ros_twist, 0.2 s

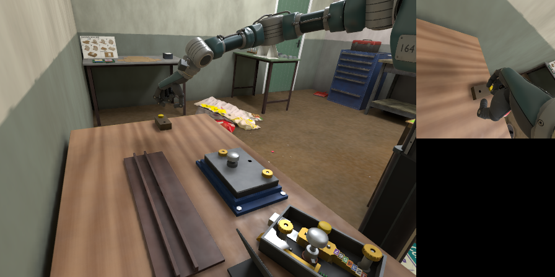R 661 -339 90, -1 0 -100, 90 -43 -1, 19, tips 16 23 106, 17 70 108, 6 43 74, -10 40 66, -21 39 59. Base. Camera 667 450 361, -17 -88 -45, -98 17 4

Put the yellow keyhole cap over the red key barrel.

twist: {linear: {x: 0.087, y: -0.190, z: -0.056}, angular: {x: -0.01, y: -0.01, z: -0.17}}
gripper: {position: 0.019}
thumb: {thumb_x: 0.000, thumb_y: 0.000, thumb_z: 0.000}
index: {index_x: 0.000, index_y: 0.000, index_z: 0.000}
middle: {middle_x: 0.000, middle_y: 0.000, middle_z: 0.000}
ring: {ring_x: 0.000, ring_y: 0.000, ring_z: 0.000}
little: {little_x: 0.000, little_y: 0.000, little_z: 0.000}
cmd_vel: {linear: {x: 0.000, y: 0.000}, angular: {z: 0.00}}
